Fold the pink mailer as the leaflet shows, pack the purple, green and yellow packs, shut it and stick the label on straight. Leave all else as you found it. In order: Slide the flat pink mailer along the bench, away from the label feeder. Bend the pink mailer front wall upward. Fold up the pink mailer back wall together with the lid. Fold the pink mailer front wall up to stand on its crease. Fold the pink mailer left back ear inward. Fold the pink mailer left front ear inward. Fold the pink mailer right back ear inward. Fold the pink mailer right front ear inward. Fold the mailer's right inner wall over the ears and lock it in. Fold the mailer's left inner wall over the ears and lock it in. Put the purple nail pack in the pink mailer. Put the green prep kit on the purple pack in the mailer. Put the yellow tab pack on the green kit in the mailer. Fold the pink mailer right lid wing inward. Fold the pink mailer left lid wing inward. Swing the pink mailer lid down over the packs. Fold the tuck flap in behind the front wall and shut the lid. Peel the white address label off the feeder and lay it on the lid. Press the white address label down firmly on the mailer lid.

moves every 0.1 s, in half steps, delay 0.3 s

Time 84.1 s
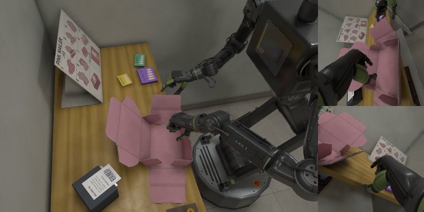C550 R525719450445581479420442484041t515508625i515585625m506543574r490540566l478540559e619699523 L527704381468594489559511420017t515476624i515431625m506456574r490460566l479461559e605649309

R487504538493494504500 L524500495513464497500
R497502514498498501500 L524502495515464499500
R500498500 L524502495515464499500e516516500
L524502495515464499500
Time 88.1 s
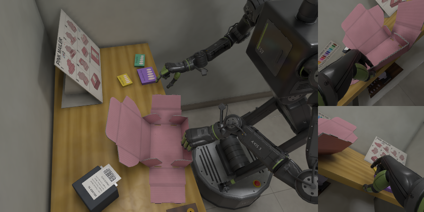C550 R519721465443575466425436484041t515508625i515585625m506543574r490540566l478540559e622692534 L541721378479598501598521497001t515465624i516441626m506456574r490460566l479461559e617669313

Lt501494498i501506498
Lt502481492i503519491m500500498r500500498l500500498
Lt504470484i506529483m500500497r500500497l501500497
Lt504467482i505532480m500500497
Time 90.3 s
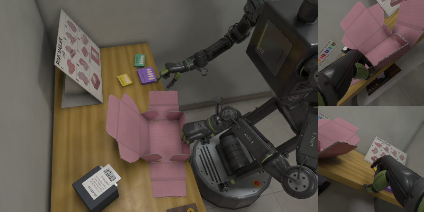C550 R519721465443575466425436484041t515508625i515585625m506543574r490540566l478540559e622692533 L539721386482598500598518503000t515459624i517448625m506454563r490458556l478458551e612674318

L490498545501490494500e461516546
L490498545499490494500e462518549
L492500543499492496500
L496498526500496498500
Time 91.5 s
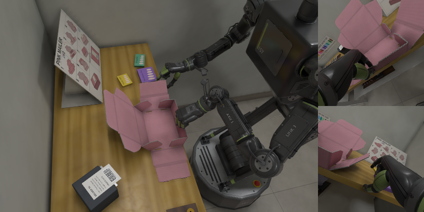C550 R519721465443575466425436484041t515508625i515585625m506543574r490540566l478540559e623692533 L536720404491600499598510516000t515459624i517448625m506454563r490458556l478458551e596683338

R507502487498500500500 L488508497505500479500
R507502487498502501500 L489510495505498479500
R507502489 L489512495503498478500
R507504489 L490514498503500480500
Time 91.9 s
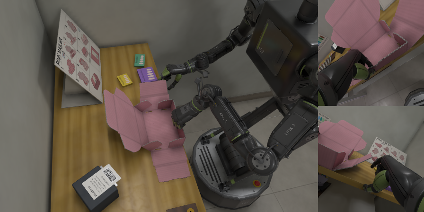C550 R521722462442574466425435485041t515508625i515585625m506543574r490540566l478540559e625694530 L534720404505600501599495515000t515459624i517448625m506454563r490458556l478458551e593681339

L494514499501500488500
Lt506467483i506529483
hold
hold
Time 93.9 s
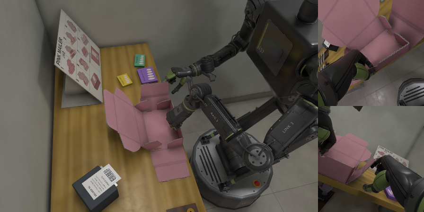C550 R525713448439568461431429484041t515508625i515585625m506543574r490540566l478540559e626698524 L532720403519598503597480516000t515461624i517450624m506454563r490457556l478458551e589680342

R505488452504504501500 L504516499
R503496451508508502500
R503504453512510501500i500501500
R500504471
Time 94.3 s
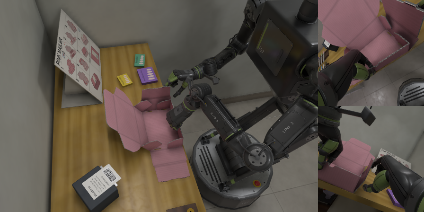C550 R526709439439568460431429484041t515508625i515585625m506543574r490540566l478540559e622700519 L532720403519598503597480516000t515461624i517450624m506454563r490457556l478458551e589680342

R500502490502502500500
hold
hold
R494506488507504497500
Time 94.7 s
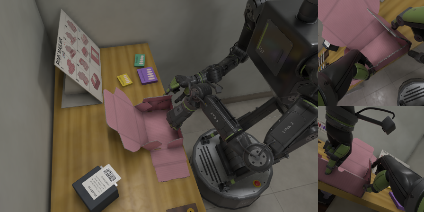C550 R527709430436570468431429484041t515508625i515585625m506543574r490540566l478540559e622705508 L532720403519598504597480516000t515461624i517450624m506454563r490457556l478458551e589680342

R491514477513510495500
R487514478515508489500
R484514482517504481500
R481514483518500477500i501499500
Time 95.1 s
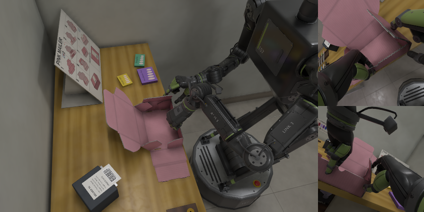C550 R527710429435570470431429484042t515508625i515586625m506543574r490540566l478540559e622705506 L532720403519598503597480516000t515461624i517449625m506454563r490457556l478458551e589680342

R483512486516496477500e441502488
R490508491510496484500i501498501e460500497
Re484498498
R498504500i502497501
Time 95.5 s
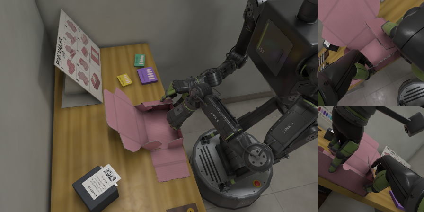C550 R523713426442580482423439479042t515508625i514587625m506543574r490540566l478540559e615707499 L532720403519598504597480516000t515461624i517449625m506454563r490457556l478458551e589680342

R498504500500500498500
hold
Ri502496500 Lt505473488i504522489
L504514499500500500500t501491497i501508497
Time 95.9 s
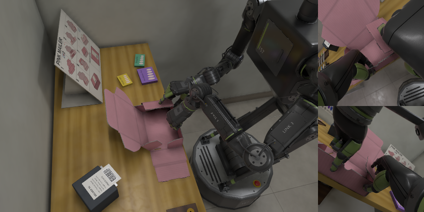C550 R523713425447584485420445476042t515508625i514587626m506543574r490540566l478540559e610707499 L532720403519598504597480516000t515461624i517449625m506454563r490457556l478458551e589680342

Ri501495500 L506510499500500502500t500501500i500499500
L506508499499502504500t500503500i500497500
Ri501495500 L506504499499502504500t500505500i499495500
L504496501499500504500t500515500i499484500m500502504r500500503l501502502
L504488501499500504500t500513500i498482499m500503505r500501504l500501503e497494493
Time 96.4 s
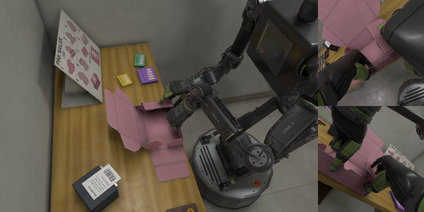C550 R522713425447584485420445476042t515508625i515587625m506543574r490540566l478540559e610707499 L532720403518598504597482516000t515462624i517448625m506454563r490457556l478458551e589680341

L502470499t500508500i499487500m500501505r500502507l501502505e492486492
R500504500t500502499i501495500 L501452496500502502500i499496500m500500503r500501504l500501503
L497450495497512503500i500501501m500500506r500499503l501502503
Rt501502500 L492458492493522504500m500500506r500500502l501501503
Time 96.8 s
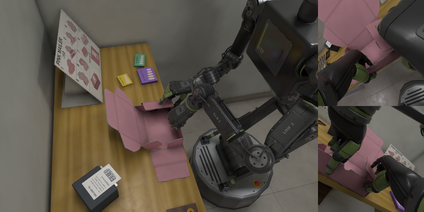C550 R522713425448584485420446476042t515507625i515586625m506543574r490540566l478540559e610707499 L533720403515599503598484515013t515473624i516434625m507456566r490458559l478459553e590680340

L488472491491528504500r500500502
Ri502494501 L485484493493532504500l500500502
Rt501503500 L485490493493534504500r500500502
L488490491491534504500r500501501
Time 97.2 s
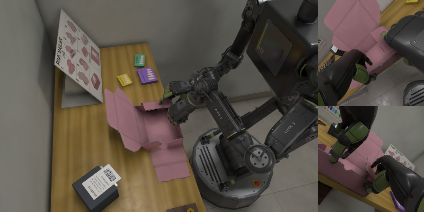C550 R522713425448584485420446476042t515507624i515586625m506543574r490540566l478540559e610707499 L532711402513599499599487507017t515476624i515430625m507457572r490459563l479461557e587675338

Rt500503500i501494500 L488490491490532506500r500501501
L487490493492532506500
L486490491493534504500
Ri500494500 L486490491491534504500
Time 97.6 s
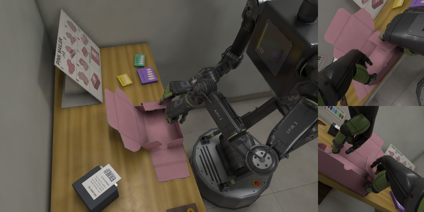C550 R522714425448584485420446476041t515508624i516586626m506543574r490540566l478540559e610707499 L528708400508599490598490483017t515476624i515430626m507456574r490459566l479461559e587671335

L489494487492534508500
L490498481493534511500e515482469
L491502477495534513500e520482468
L491502477495534513500
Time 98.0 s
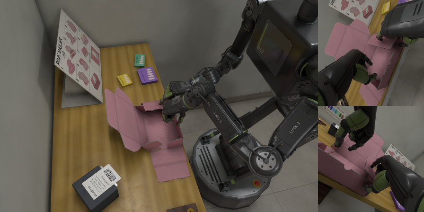C550 R522714425448584485419446476041t515508624i516585625m506543574r490540566l478540559e609707498 L525706398500598482591492459017t515476624i515430626m507456574r490460566l479461559e587667331

L490500479495536511500
L490500479495536511500
L491502477493534513500
L491502477493534513500
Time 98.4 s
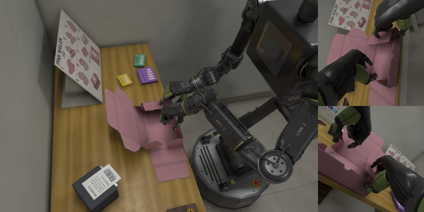C550 R522714425448584485419446476041t515508624i515585625m506543574r490540566l478540559e609707498 L522706393486597480578498437017t515476624i515430626m507456574r490460566l479461559e590664325

L489502477495536513500
L489502477495536513500
Rt501503500 L491502475493536513500
L491500477493536511500
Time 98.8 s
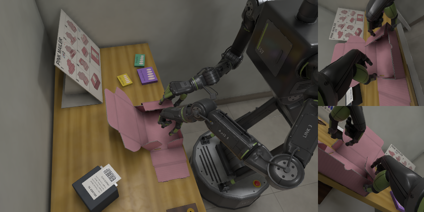C550 R522714425448584485419446476041t515508624i515585625m506543574r490540566l478540559e609707499 L519707388472594481558501419017t515476624i515430626m507456574r490460566l479461559e595660319

Rt502503500 L489502477493534511500
L488500479495532513500
L495500487496522507500
Rt503502501
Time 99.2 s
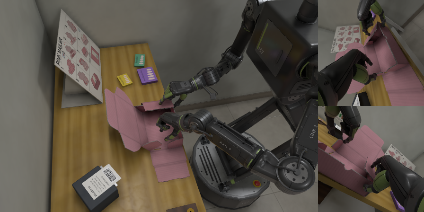C550 R522714425448584486419446476041t515508624i515585625m506543574r490540566l478540559e609707499 L516707383459590487534502406017t515476624i515430626m507456574r490460566l479461559e597656316

hold
L500498502
hold
L500502502
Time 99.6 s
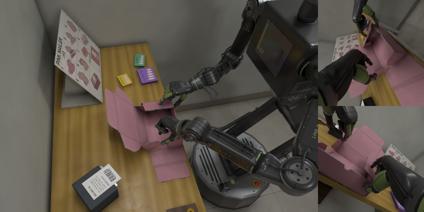C550 R522714425448584486419446476041t515508624i515585625m506543574r490540566l478540559e609707499 L514708380452587491519501402017t515476624i515430626m507456574r490460566l479461559e598655314

L492516498500502502500
L483532494500504500500
L479540493500504500500
L481538494500504500500
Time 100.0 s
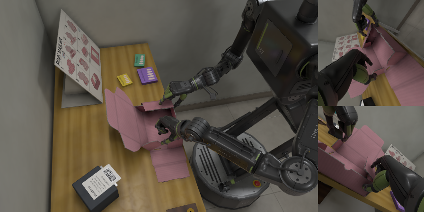C550 R522714425448584486419446475041t517508625i515585625m506543574r490540566l478540559e609707499 L514708380452587491519501402017t515476624i515430626m507456574r490460566l479461559e598655315

L488522497500504500500
Rt502502499i500494500
hold
Lt500496500i500506500
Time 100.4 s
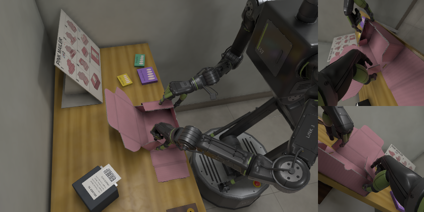C550 R522714425448584486419446475041t517508625i515585625m506543574r490540566l478540559e609707499 L509717378452587493516501401017t515476624i515430626m507456574r490460566l479461559e596659318

hold
Lt500496500i500506500
Lt500496500i501506500
Ri501495500 Li501506500
Rt500503500 Lt500497500i501506500
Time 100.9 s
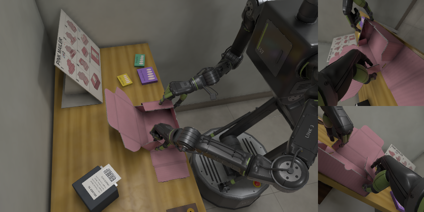C550 R522714425448584485420446475041t518508624i515585625m506543574r490540566l478540559e609707499 L509717378451587493515501401012t515473624i515434626m507456574r490460566l479461559e596659318

Lt500496500i501506500
Li500506500
Lt499496500i500506499
Lt499496500i500505499
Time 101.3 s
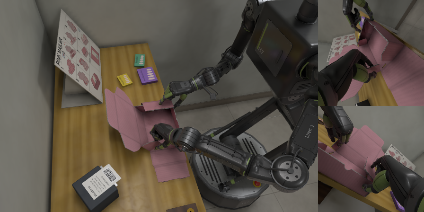C550 R522714425448584485420446475041t518508624i515585625m506543574r490540566l478540559e609707499 L509717378451587493515501401005t515469624i516441626m507456574r490460566l479461559e596659318

Lt500496500
Lt500495500
Lt501489496i502511495m500500499r500500499
Rt500503501 Lt503477490i505524488m500500497r500500497l501499498
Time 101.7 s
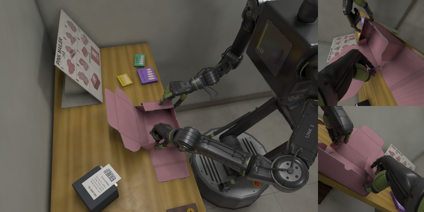C550 R522714425448584486420446476041t518508624i515585625m506543574r490540566l478540559e609707499 L509717378451587493515501401000t515465624i516448625m507456574r490460566l479461559e596659318

L501500502500498500500t504468483i507533480
L504500509500486500500i507531481m500500497r500500497l501499497e499492498
Rt500504500 L509504516498472500500t504469484i507531481m500500497r500500497
L510506521500466500500m500500497l500500498
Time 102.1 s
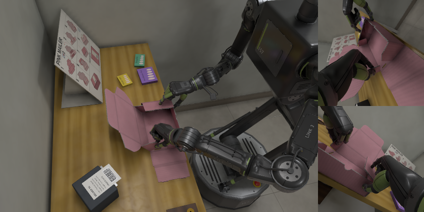C550 R522714425448584485419446476041t518508624i515585625m506543574r490540566l478540559e609707499 L509717378451587493515501401000t515462624i517449625m507456573r490460565l479461559e596659318

L507506522500466500500m500500497r500500497l500500498
Rt500502500 L505508522500466500500
Ri501496500 L504508519500466500500i507532481m500500497r500499497l500499498
L504508519500466500500
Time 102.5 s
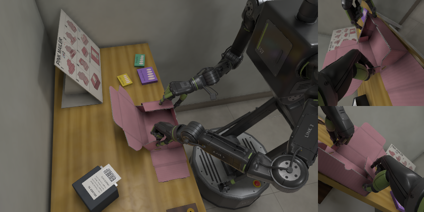C550 R522714425448584486419446475040t517509625i515585625m506543574r490540566l478540559e609707499 L510718381453587485532501405000t514461624i517450625m507456569r490460561l479460556e596659318

L502510519500466500500m500500497r500499498l500499498
L502510519500466498500
L500512516499466498500t506471485m500499498r500499498l500499498
Rt500501500 L503514513498476500500
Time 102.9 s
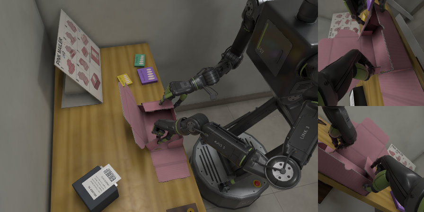C550 R522714425448584486419446475040t517509625i515585625m506543574r490540566l478540559e609707498 L511719384458587474554501416000t514460623i517449625m507456566r490459558l479459553e596667323

Ri500497501 L506516510500486498500
L505514505500492498500r499498499
hold
hold
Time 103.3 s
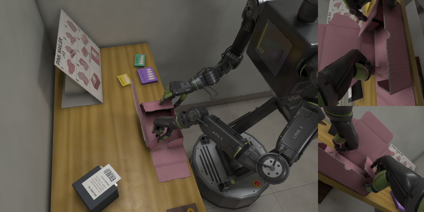C550 R522714425448584486419446475040t517509625i516584625m506543574r490540566l478540559e609707498 L511721387465587465572501431000t514460623i517449625m507455563r490458556l478458551e595675330

hold
Ri500498499
R500502502500498498500
R501506504506492491500t500500499
